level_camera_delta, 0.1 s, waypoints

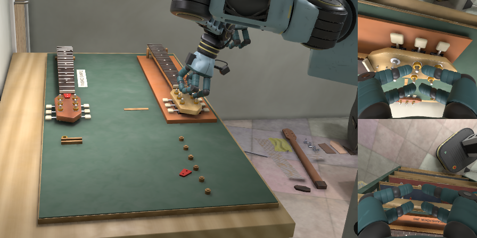R 222 471 1716, 0 100 0, 36 0 -93, 13, tips 19 -15 109, 19 15 109, -19 14 109, -19 -14 109. L 56 517 1343, -35 93 -14, 38 1 -92, 14, tips 19 14 109, 19 -16 109, -19 -10 107, -19 10 107. Base. Camera 574, 3 40 92, 100 -7 0

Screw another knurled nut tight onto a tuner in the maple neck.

R499500499501500500501t500500500i500500500m500500500r500500500 L480480480514472502504t500502500i500499500m500494502r500505502 B500500500
